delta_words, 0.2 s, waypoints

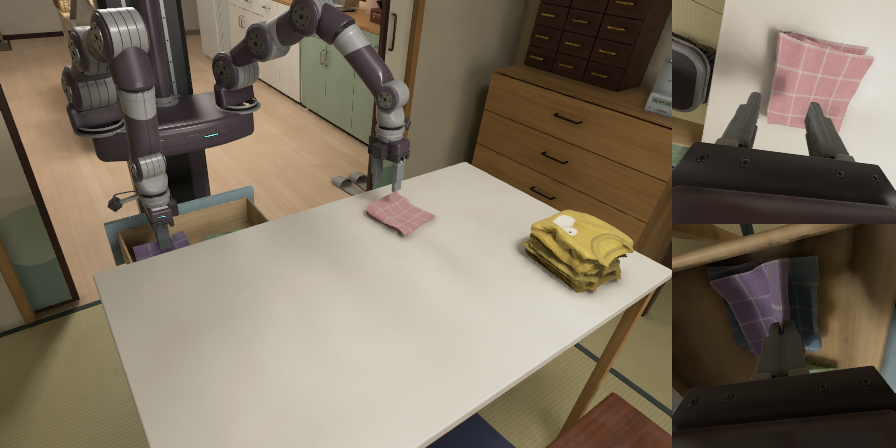R -407 695 928, -1 100 0, -53 -1 85, 4. L 153 560 1039, 4 100 -4, 72 -5 -69, 53. Base. Camera 1420, 2 56 83, 100 -4 0

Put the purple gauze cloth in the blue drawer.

R left 7 down 11 away 10 tipaway 0 close 4 L right 0 B500500500
